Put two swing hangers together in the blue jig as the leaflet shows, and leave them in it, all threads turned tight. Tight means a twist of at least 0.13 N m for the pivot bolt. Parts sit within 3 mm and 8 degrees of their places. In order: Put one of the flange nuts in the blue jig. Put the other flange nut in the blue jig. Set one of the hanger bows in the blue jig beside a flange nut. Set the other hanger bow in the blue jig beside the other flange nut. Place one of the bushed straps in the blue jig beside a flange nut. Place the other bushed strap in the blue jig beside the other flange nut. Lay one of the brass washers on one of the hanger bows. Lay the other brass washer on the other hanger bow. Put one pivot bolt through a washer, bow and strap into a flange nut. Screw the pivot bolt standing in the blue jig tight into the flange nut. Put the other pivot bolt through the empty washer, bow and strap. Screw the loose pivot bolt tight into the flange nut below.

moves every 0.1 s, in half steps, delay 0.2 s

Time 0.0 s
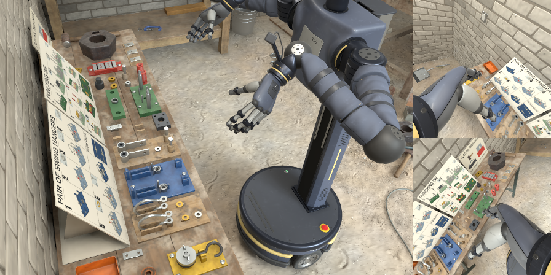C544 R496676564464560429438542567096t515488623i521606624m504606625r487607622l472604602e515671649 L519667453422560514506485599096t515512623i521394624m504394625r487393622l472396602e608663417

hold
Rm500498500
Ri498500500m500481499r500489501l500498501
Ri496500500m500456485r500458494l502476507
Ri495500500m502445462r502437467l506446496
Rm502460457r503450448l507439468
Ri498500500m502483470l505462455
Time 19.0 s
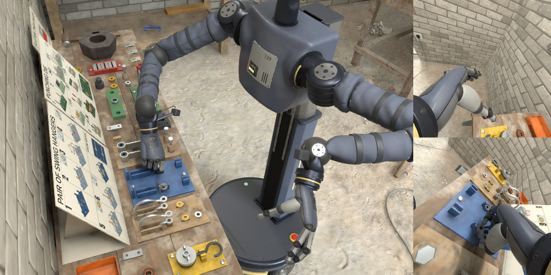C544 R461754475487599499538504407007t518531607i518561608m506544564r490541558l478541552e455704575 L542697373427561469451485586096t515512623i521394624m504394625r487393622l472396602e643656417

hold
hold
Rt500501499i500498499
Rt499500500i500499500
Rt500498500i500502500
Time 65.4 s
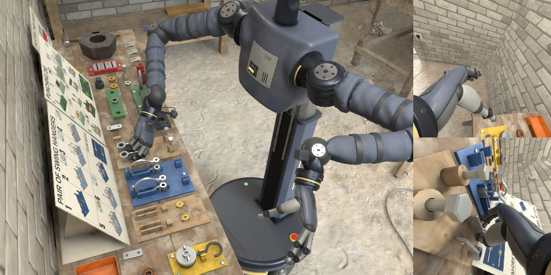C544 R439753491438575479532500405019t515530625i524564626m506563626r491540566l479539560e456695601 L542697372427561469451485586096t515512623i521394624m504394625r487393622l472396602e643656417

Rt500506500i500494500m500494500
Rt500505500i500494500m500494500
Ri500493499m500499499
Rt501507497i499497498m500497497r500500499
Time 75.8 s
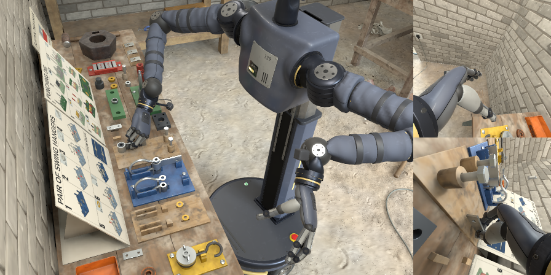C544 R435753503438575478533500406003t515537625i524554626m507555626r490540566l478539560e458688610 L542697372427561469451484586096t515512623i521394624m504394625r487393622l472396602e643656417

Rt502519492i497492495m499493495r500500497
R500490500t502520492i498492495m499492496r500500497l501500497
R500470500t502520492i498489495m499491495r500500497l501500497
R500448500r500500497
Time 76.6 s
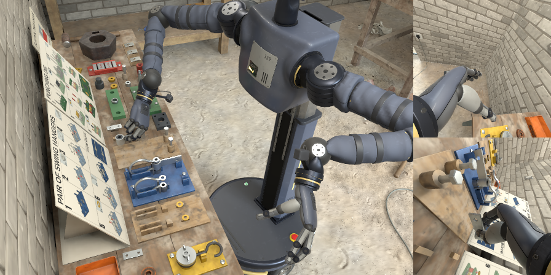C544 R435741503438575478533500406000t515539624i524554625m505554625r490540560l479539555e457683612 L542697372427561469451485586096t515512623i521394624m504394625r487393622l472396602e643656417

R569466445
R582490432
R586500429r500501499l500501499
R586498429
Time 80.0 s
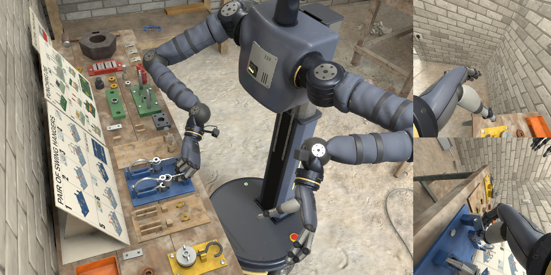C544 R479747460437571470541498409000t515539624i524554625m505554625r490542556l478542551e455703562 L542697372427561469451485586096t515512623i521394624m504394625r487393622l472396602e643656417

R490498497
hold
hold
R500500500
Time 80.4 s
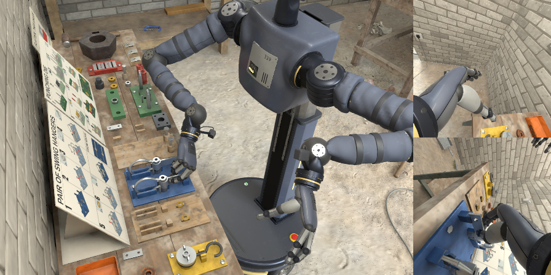C544 R476747459437572470541498409000t515539624i524554626m506554625r490543556l478542551e455702562 L542697372427561469451484586096t515512623i521394624m504394625r487393622l472396602e643656417

R500502500
hold
hold
hold
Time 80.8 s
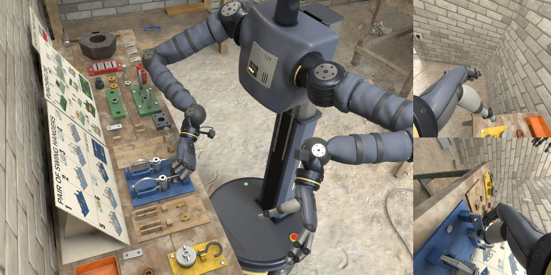C544 R476747458437572470541498409000t515539624i524554626m506554626r490543556l478542551e455702562 L542697372427561469451484586096t515512623i521394624m504394625r487393622l472396602e643656417

Rt501509497i498493498m500495498
Rt500501500i500499500m500499500
Rt500499500i500501500m500502500
Rt500498500i500503500m500503500
Rt500497499i500504499m500504499
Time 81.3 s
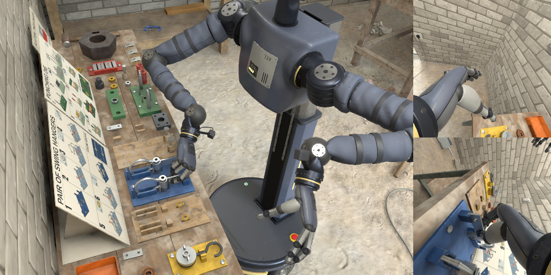C544 R476747458437572470541498409001t516538624i524554626m506554626r490543556l478542551e455702562 L542697372427561469451484586096t515512623i521394624m504394625r487393622l472396602e643656417

Rt500492499i500509499m500508499r500499502l500499501
Rt500493500m500507500r500499504l501498505
Rt500496500i500505500l500499503
Rr500499506l501499505
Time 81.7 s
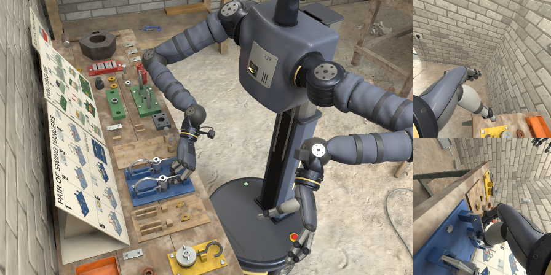C544 R476747458437571470541498409010t515534624i524559625m506559625r490542557l478542551e455702562 L542697372427561469451485586096t515512623i521394624m504394625r487393622l472396602e643656417

Rl501499504
R500490500t500500501r500499505
R500472500r500500502l500499502
R500452497502502496500r500500502
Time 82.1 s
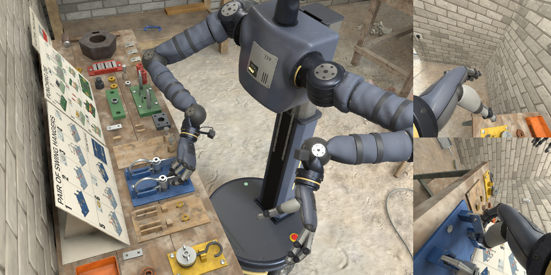C544 R476747458437571470541498409019t516530624i524564625m506564625r490541563l479540557e455702562 L542697372427561469451484586096t515512623i521394624m504394625r487393622l472396602e643656417

R503440490504506489500l500500501e486460478
R504438482505508484500e487456470
R505444476506510478500
R506458478507510477500
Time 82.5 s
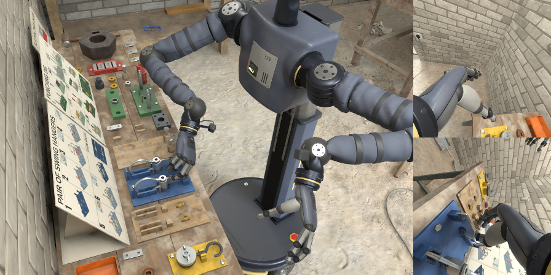C544 R477738458439574472539498408019t515530625i524564625m506564626r490541566l478539559e453697560 L542696373427561469451485586096t515512623i521394624m504394625r487393622l472396602e643656417

R505474481507508480500
R502488486505506486500
hold
R500500500500500497500
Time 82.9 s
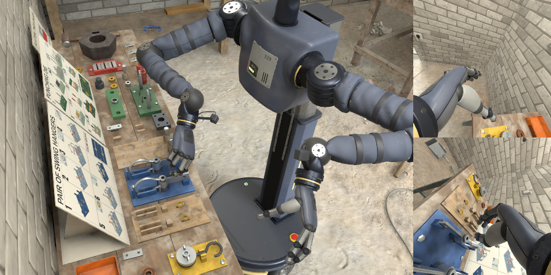C544 R478729453450584480532496405019t515530625i524564625m506564626r490541566l478539559e451691554 L542697372427561469451484586096t515512623i521394624m504394625r487393622l472396602e643656417

hold
hold
Rt500498500i500502501m500499499
Rt499490502i499512503m499493494
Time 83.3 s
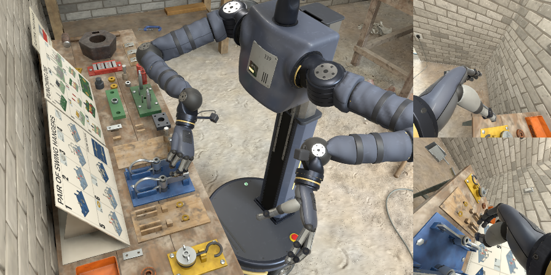C544 R478729453452586481531496405019t515530625i524564625m506564626r490541566l478539559e451690553 L542697372427561469451485586096t515512623i521394624m504394625r487393622l472396602e643656417

Rt499475502i496526502m499481477
Rt500465499i493534498m499483463
Rt501469496i494528495m501491461
Ri495515496m501497477
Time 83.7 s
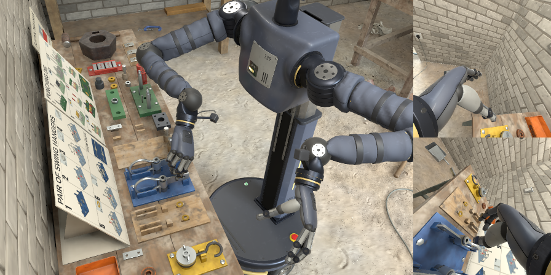C544 R478729453452586481531496405038t514513627i522584628m505549609r490541566l478539559e451690553 L542697372427561469451484586096t515512623i521394624m504394625r487393622l472396602e643656417

hold
Rm500499495
hold
Rm500501497
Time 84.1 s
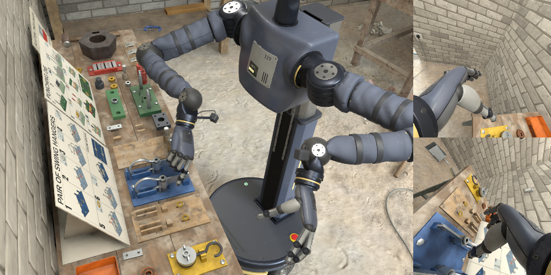C544 R478729453452586481531496405070t516489623i515605624m506543578r490541566l478539559e451690553 L542697372427561469451484586096t515512623i521394624m504394625r487393622l472396602e643656417

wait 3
Rt500502501i500497501
R501504494501502494500t500515502i500486502
R503510488503506488500t500517499i500484500
R504514482505508484500t500513497i500487496
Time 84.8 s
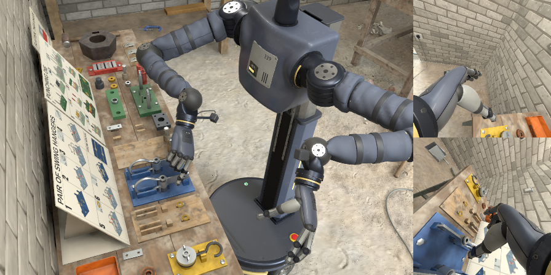C544 R478729452452586481531496405069t515489623i515603625m506544574r490541566l478539559e451690553 L542697372427561469451485586096t515512623i521394624m504394625r487393622l472396602e643656417

R503516480507508482500t500509491i500489486
R503520480505508481500t500511484i500489483
R504524482504508479500t500511486i501490488
R504526482506508478500t500511491i501490495
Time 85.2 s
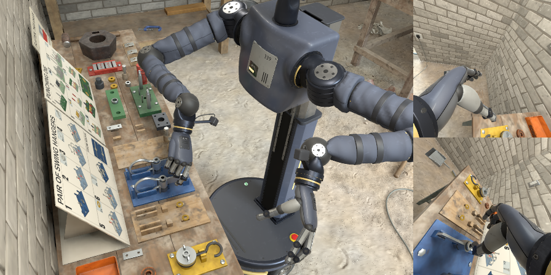C544 R479733449463592487525496403039t516509618i515582616m506544574r490541566l478539559e453692550 L542697372427561469451484586096t515512623i521394624m504394625r487393622l472396602e643656417

R503528480507508480500t499502499i500499499
R503530480505508481500t501506498i501495498m500500498r500500498l501500499
R502532483504508482500t501503499i500497500m500499500r500499500l501500500
R503530485505506484500m500500501
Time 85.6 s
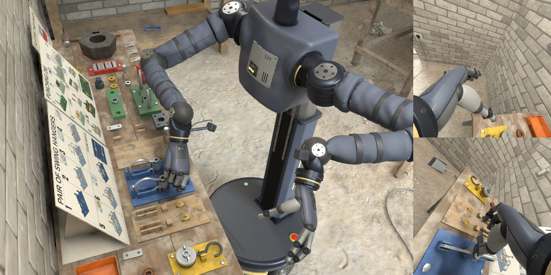C544 R480739445477597493518497402024t516519607i516573608m506544574r490541566l478539559e455695546 L542697373427561469451485586096t515512623i521394624m504394625r487393622l472396602e643656417

R502530486505506486500t500501500i500499501m500500501r500500501l500500501
R502528486503506488500i500498500
R501526489503506488500t500505499i501494498m500500497r500501498l500500498
R501524492503506488500t500501500i500499500m500500499r500500499l500500499
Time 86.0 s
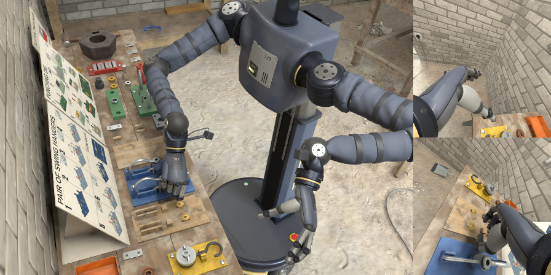C544 R481745442488599497513499401018t517523606i517569608m506543574r490540566l479539560e458698543 L542697372427561469451485586096t515512623i521394624m504394625r487393622l472396602e643656417

R502522493503504490500i500502500m500500501r500500501l500500501
R501518492502502493500r500500501l500500501
R501514494501502494500
R499512496501502494500e502500496
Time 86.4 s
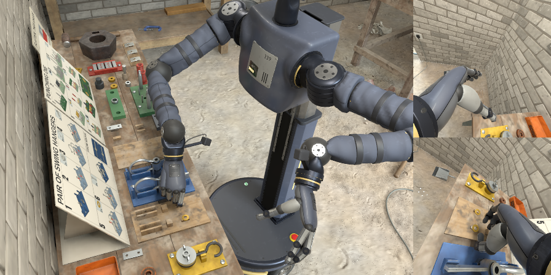C544 R482750440496600499510500400016t517525606i517568607m506543574r490540566l479539559e460701542 L542697372427561469451485586096t515512623i521394624m504394625r487393622l472396602e643656417

R500510497501502494500
hold
hold
hold
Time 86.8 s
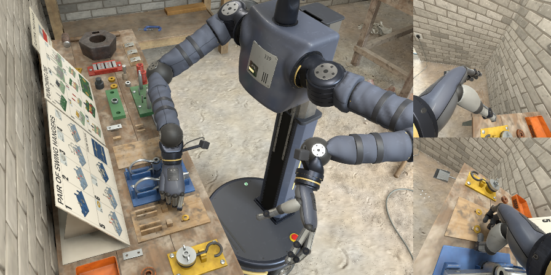C544 R482753439500600500508500400017t517524606i517569607m506543574r490540566l478539559e461701540 L542697372427561469451485586096t515512623i521394624m504394625r487393622l472396602e643656417

R500500500
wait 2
R501512502
R503522500
R502524499
R500518500
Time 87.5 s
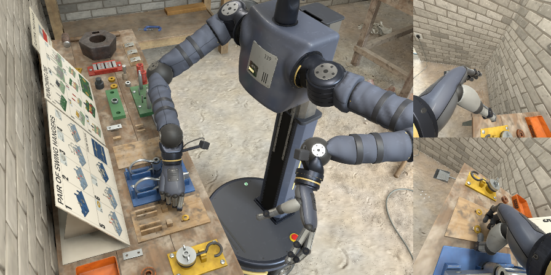C544 R482754439500600500508500400017t517524606i517569607m506543574r490540566l478539559e462702540 L542697372427561469451484586096t515512623i521394624m504394625r487393622l472396602e643656417

R500510500
hold
hold
hold
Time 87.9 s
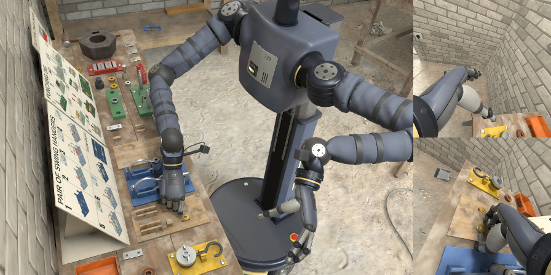C544 R482758438500600500508500400017t517524606i517569607m506543574r490540566l478539559e463704540 L542697372427561469451484586096t515512623i521394624m504394625r487393622l472396602e643656417

Rt501505500i500496500
hold
Ri501496500
Ri500495500
Rt500501500
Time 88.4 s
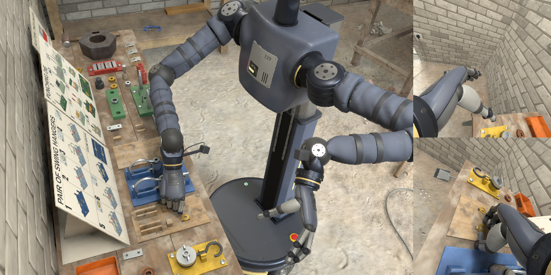C544 R482758438500600500508500400011t517528606i517566607m506543574r490540566l478539559e463704540 L542697372427561469451484586096t515512623i521394624m504394625r487393622l472396602e643656417

Rt500502500i500495500
Rt500503500i501495500
Rt500499500i500499500
Rt500501499i500498499m500500499r500500499l500500499
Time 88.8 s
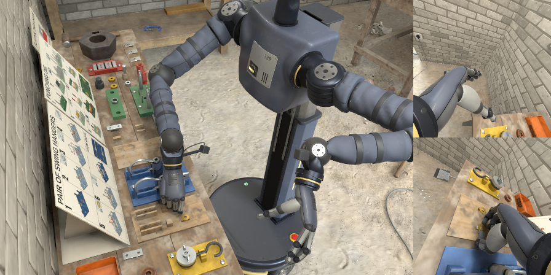C544 R482758438500600500508500400007t517530606i518562608m506543574r490540566l478539559e463704540 L542697372427561469451484586096t515512623i521394624m504394625r487393622l472396602e643656417

Rt500503498i500497498m500500497r500500497l501500497
R498496501
R498486501t501504499i501496499m500500497r500500497l501501497
R495470506i501495498m500500497r500500497
